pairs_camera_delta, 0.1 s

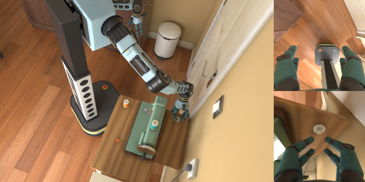R 270 169 1379, -9 87 49, 100 7 5, 26, tips 19 -21 131, 19 21 131, -19 21 131, -19 -21 131. L -13 -475 1653, -9 50 86, 54 75 -38, 112, tips 19 66 131, 19 -66 131, -19 -66 131, -19 66 131. Base. Camera 1308, 8 -50 -86

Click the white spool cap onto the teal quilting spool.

R: position x=-2 y=+5 z=+6 grip=-1 index index_x=+0 index_y=+0 index_z=+0 middle middle_x=+0 middle_y=+0 middle_z=+0 ring ring_x=+0 ring_y=+1 ring_z=+0 | L: position x=+0 y=+0 z=+0 rotation rx=+0.0 ry=+0.1 rz=+0.0 | base forward=+0 left=+0 turn_left=+0.0
